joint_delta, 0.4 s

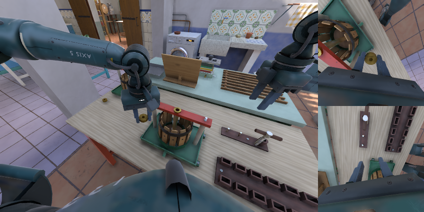R joints 126 58 -113 104 -71 95 -48, 433 -297 270, 0 -2 -100, -100 0 0, 44. L joints 118 33 -107 119 -70 79 102, 360 99 207, 0 2 -100, -37 93 2, 32. Torso joints 335. Base. Head 7 43. Camera 112 10 509, 73 9 -68, 12 -99 0

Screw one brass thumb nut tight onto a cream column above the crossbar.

R500501500500500500500500 L524307517360572478807468 B500500500
